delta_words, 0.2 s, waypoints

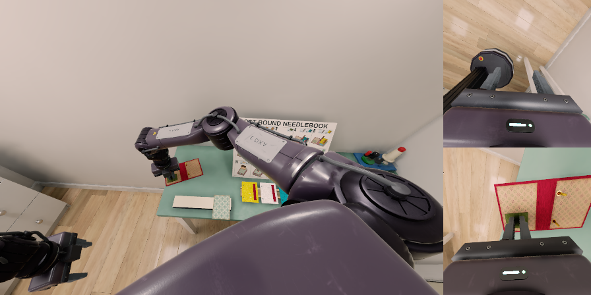R -248 670 342, 0 100 0, 94 0 34, 10. L -420 568 10, 0 100 0, -34 0 94, 70. Base. Head -29 52. Camera 1487, 0 79 62, 100 0 0

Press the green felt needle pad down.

R up 12 tipaway 0 open 1 L right 0 B500500500 E501500
